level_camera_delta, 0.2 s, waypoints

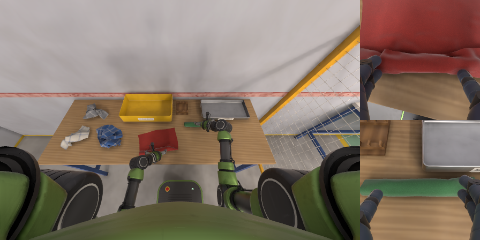R 182 781 469, 1 77 64, 99 -7 7, 118, tips 0 -68 146, 12 67 147, -12 67 147. L -170 846 258, -12 87 48, 99 5 16, 118, tips 0 68 146, 12 -67 147, -12 -67 146. Base. Head 0 58. Camera 881, 0 85 53, 100 0 0

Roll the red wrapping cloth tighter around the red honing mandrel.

R500500500500500500499t500500501i500500499m500500500 L499500508t500500500i500501500m500501501
